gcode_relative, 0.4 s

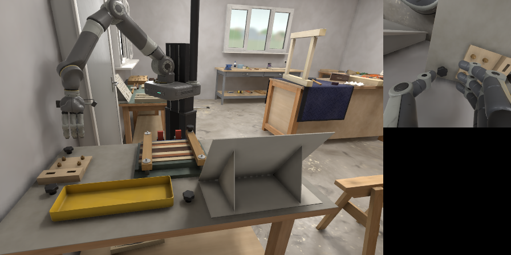R 638 25 959, 10 -1 -99, 37 93 3, 48, tips 0 -37 176, 30 34 178, 0 35 178, -30 34 178. Base. Camera 908 1037 1353, -69 -62 -37, -68 73 3

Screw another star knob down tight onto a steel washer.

G91 G1 X31.4 Y-25.3 Z-26.4 A-0.2 B-0.4 C-1.7 S47.8
